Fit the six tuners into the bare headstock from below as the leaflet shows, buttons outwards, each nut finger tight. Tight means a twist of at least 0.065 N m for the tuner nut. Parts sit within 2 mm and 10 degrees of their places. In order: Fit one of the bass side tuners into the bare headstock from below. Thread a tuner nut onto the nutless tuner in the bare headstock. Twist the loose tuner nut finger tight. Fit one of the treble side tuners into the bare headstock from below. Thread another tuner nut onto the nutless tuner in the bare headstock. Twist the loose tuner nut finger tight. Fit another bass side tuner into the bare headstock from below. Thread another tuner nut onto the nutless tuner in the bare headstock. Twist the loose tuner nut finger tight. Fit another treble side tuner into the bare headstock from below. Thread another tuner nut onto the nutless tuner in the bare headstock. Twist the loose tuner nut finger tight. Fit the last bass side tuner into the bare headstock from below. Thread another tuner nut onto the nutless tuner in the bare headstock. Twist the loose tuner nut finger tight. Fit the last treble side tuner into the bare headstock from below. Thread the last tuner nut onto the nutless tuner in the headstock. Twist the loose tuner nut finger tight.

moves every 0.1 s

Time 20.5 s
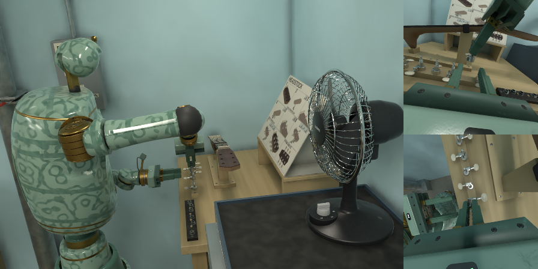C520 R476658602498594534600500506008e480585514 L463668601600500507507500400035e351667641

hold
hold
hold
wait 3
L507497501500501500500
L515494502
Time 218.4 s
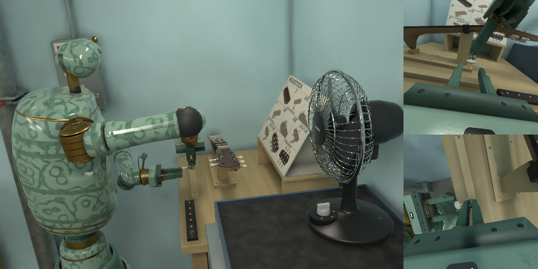C520 R476658602498593536600500506008e480586513 L465667602600499507507500400036e387656665

L522493501500498500500
L523494502500498500500
L521496502e515495498
L517498501
L513499501
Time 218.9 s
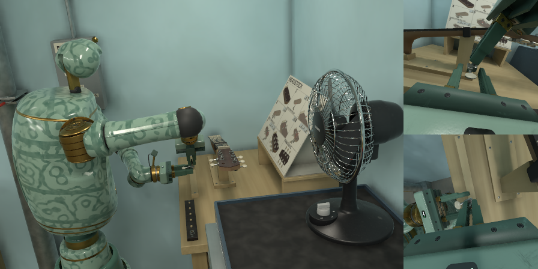C520 R476658602498593536600500506008e480586513 L476665603599499510510500401036e394654663

L507499500
hold
hold
L499499500500500500464
hold
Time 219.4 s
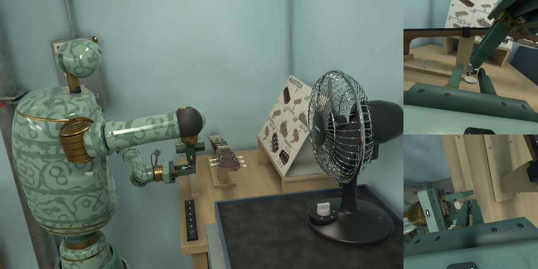C520 R476658602498593536600500506008e480586513 L478664603599499510510500401036e395654663

hold
hold
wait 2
R499499499500500500514
hold
hold
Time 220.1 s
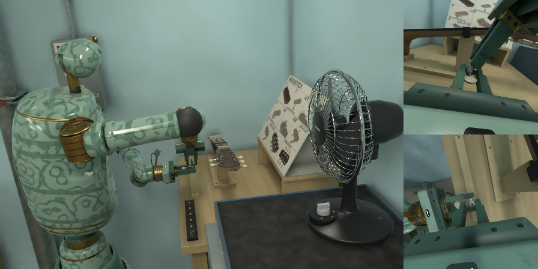C520 R476657602498593536600500506022e481586512 L478664603599499510510500401024e395654663

hold
R500499496
R499497489
R499495475499500500500e499492478
R498495459497500500500e497489466
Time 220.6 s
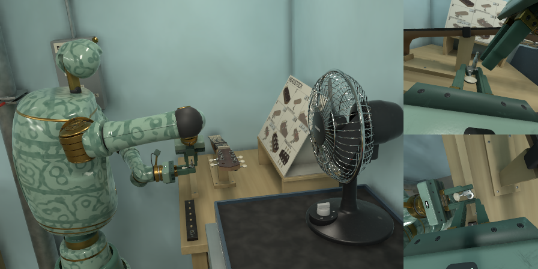C520 R476656595498594535600500506022e481585508 L478664603599500510510500400024e395654663

R498498449495500500500e494487460
R497502444493500500500
R497505442492499500500
R496507442491499501500
R497506442491500500500
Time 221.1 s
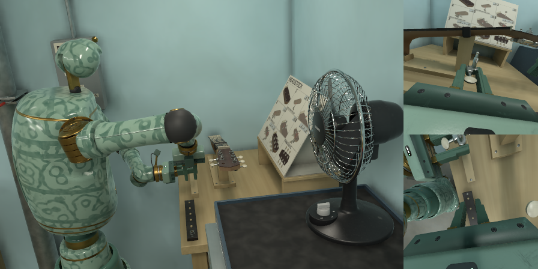C520 R476658566498597524600500506022e477580487 L478664603599499510510500400024e395654663

R497506442490500500500
R496506441490500500500
R497506442491500500500
R497506442491500500500
R497506442490499500500e475511461
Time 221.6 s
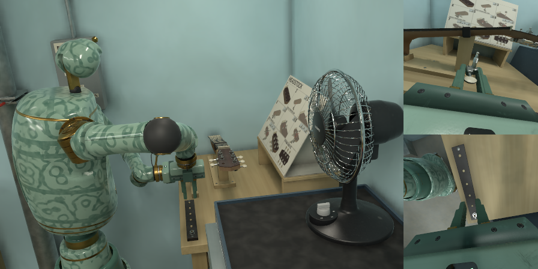C520 R476661536500600509600500506022e467579466 L478664603600499510510500400024e395654663

R497512445491499500500e475519465
R498523452493500500500e477525470
R499528464495500500500e483522479
R499525478e490521489
R500516491
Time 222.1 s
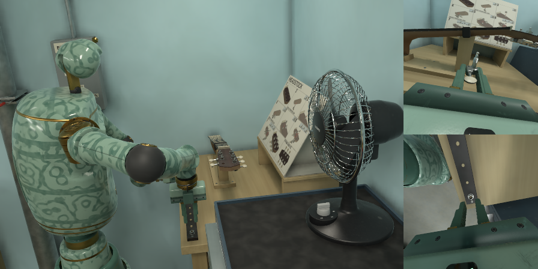C520 R476672517500600501600500507022e458590452 L478664603599499510510500401024e395654663

hold
R500501499
hold
hold
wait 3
R499503501500504500500
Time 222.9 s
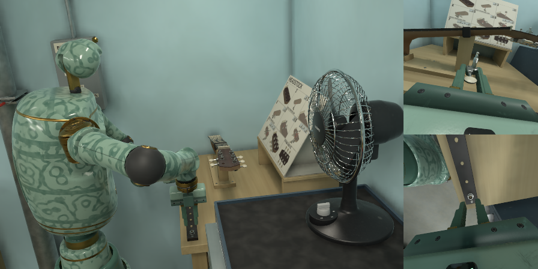C520 R476673517500600500600500507022e457591452 L478664603599499510510500401024e395654663

R499507502500507500500
R500513502500511500500
R500516502499513500500
R499516501500510500500
R499513501
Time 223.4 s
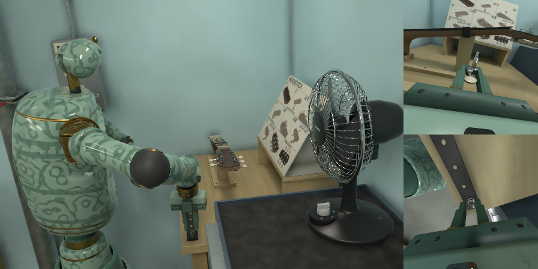C520 R476680518500600500599500490022e460594454 L478664603599500510510500401024e395654663

R500507499
hold
hold
hold
R499500500500500500478
hold
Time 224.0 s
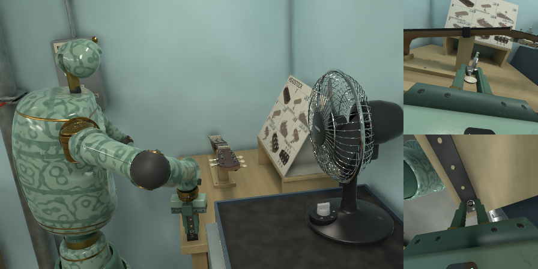C520 R476682517500600500599500489015e460595454 L478664603599499510510500401024e395654663

hold
hold
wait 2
R500492500
R500482501500499500500 L500500498
R501467503500491500500 L500499492500501500500
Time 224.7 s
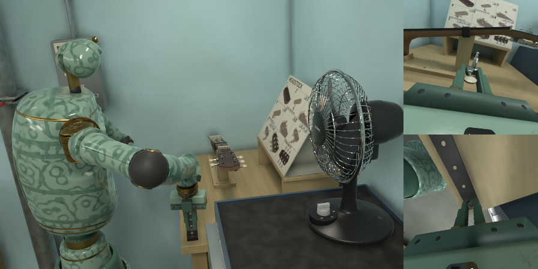C520 R476677518500600500600500491012e459594453 L478664602599499510510500400024e395654663

R501456505499482500500 L500498484500502500500
R501449508499475500500 L501496470500504500500
R501448509500472501500 L501495456500505500500
R501447509500470501500 L501494448500506500500
R501447509500469501500e500472505 L501494446500506500500e518505464
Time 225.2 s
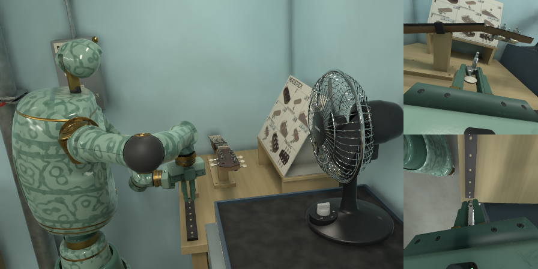C520 R476651522500600500593500537012e457584453 L480663583600499502502500400024e400657651

R501446510500469500500 L502494446500506500500e519502463
R502447510499469500500 L504494447500506500500
R506448512499467500500 L510493448500506500500
R511451515500464501500 L518492451
R520463519500461501500 L527491457500502501500
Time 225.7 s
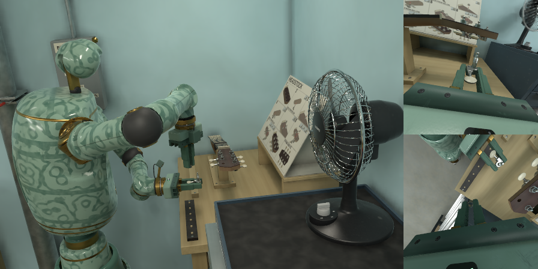C520 R479624528500600500556500583012e458569458 L487659556600499495495500400024e410657631

R529476523500459501500 L534491463
R538493526500461500500 L541491476
R543505528501463500500 L543490488e524477482
R543512527501466500500 L535492497
R539513525501469499500 L523494500
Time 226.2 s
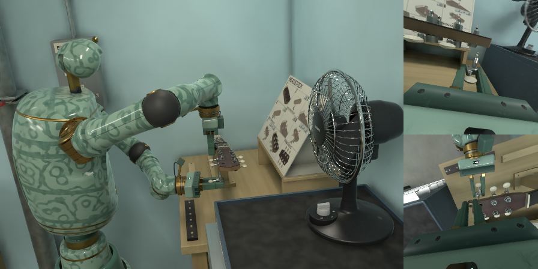C520 R499624542498600500493500600012e468564475 L506655548600500494494500400024e421648617

R530510519500477498500 L511497502
R519506512500485498500
R509503505500493499500 L500499501
R503501501
hold
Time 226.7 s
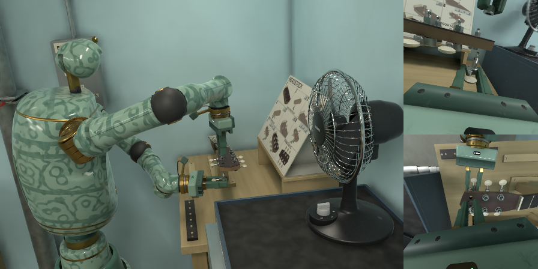C520 R506626547500600500474500597012e472565484 L508655548600500494494500400024e423647617

hold
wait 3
L500497500
L500493500
L499489500
L499487500
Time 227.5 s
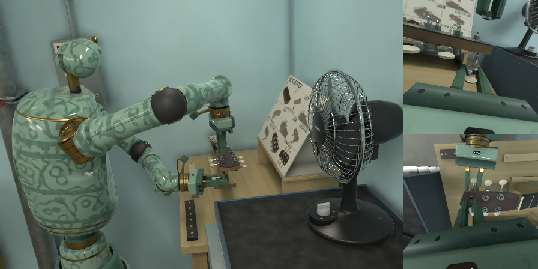C520 R506626547500600500474500597012e472565484 L508652548600500494494500400024e423646617

L499487500
L500488500
L500489500
L498488500
L498491500
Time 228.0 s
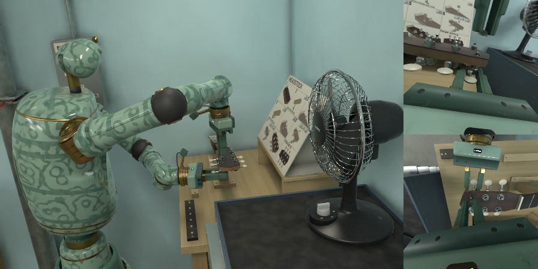C520 R506626547500600500474500597012e472565484 L508647548600500494494500400024e424645618

L499491500
L499492500
L499496500
hold
hold
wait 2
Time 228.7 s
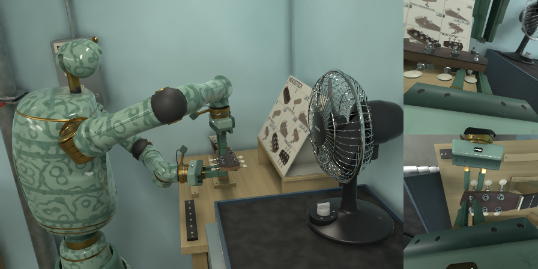C520 R506626547500600500474500597012e472565484 L508645548600500494494500400024e425645618

R499505500500499500500
R499510500
R499511500
R499509500501500500500
R499509500
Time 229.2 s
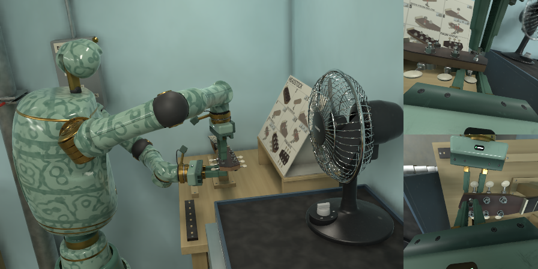C520 R506631547500600500473500596012e472567483 L508645548600500494494500400024e425645618

R499508500
R499507500
R499506500
hold
hold
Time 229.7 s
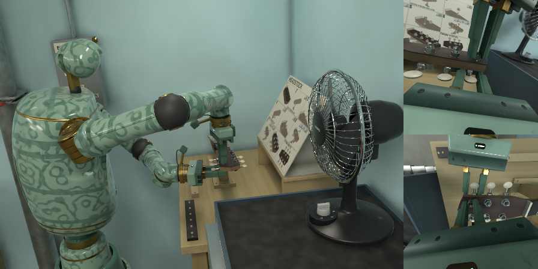C520 R506634547500600500473500596012e473569483 L508645548600500494494500400024e425645618

R500501500500525500500
R500501500499550499500
R500501500499562499500
R499501500500562499500
R499501500500562499500e500501499
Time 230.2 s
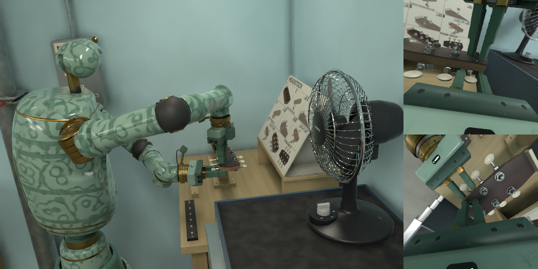C520 R506634547500600500549500587012e473570483 L508645548600500494494500400024e425645618

R499501500500563499500
R500501501500563499500 L500498500
R500501500500563500500
R500501500500563500500
R499501500500563499500
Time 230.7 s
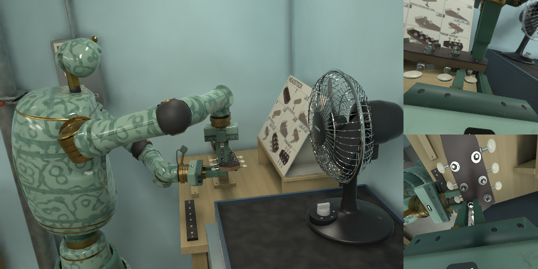C520 R506634547500600500598500482012e474572482 L508645548600500494494500400024e424644618

R499501500499563499500
R499501500500563500500
R499501500500563500500
R499501500500563499500
R499501500499563499500
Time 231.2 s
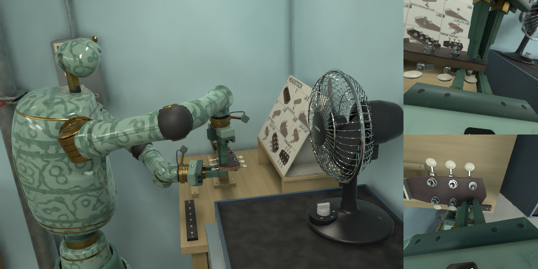C520 R506634547500600500528500404012e474575482 L508645548600500494494500400024e424644618

R499501500499563500500
R499501501500563500500
R499501500500563500500
R499501500500563500500
R499501500499563500500e501505500
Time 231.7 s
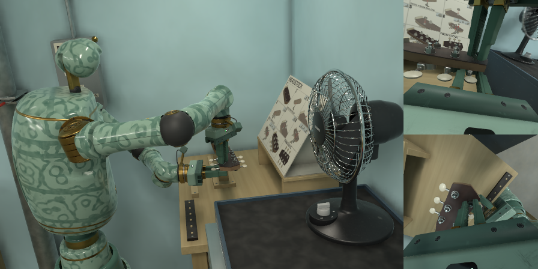C520 R506634547500600500425500434012e475580481 L508645548600500494494500400024e424644618

R499501501499563499500
R499501501500563499500
R499501500500563500500
R499501500500559500500
R499501500500538500500
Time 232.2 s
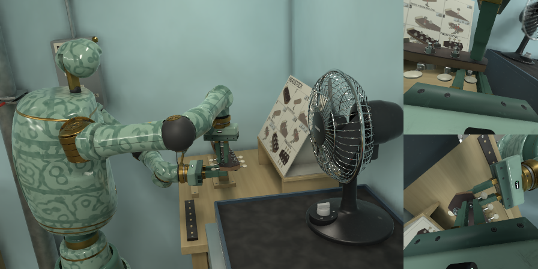C520 R506634547500600500403500526012e476583481 L508645548600500494494500400024e425644618

R499501501500515500500
hold
hold
R499501500500500500510
R499501500500500500509
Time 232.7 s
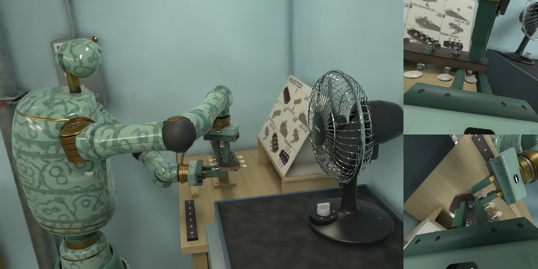C520 R506635547500600500408500538022e476584481 L508645548600500494494500400024e425644618

hold
hold
R499498500501496500500
R499499500501476500500
R499499500500454500500
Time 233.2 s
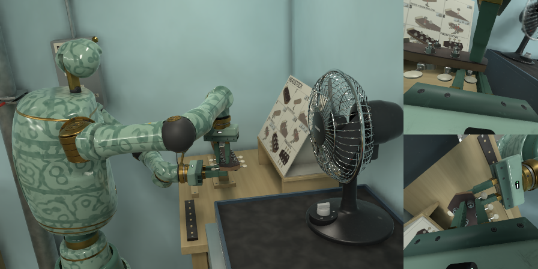C520 R506635547500600500401500517021e476584481 L508645548600500494494500400024e425644618

R499499500500442500500
R499499500500439500500
R500499500500439500500
R499499500500439500500
R499499500501439500500
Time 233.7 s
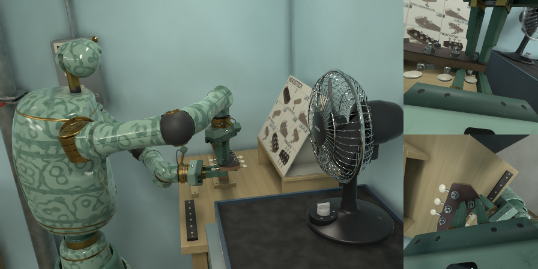C520 R506635547500600500439500421021e475579482 L508645548600500494494500400024e425644618

R499499500501439501500
R500499500500440501500
R499499500500440500500
R499499500501439500500
R499499499501439500500
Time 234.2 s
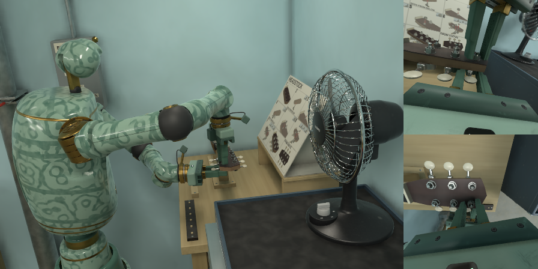C520 R506635547500600500543500410021e474576482 L508645548600500494494500400024e425644618

R499499499500440500500
R499499500500440500500
R499499500500439500500
R499499500501439501500
R499499500501439501500
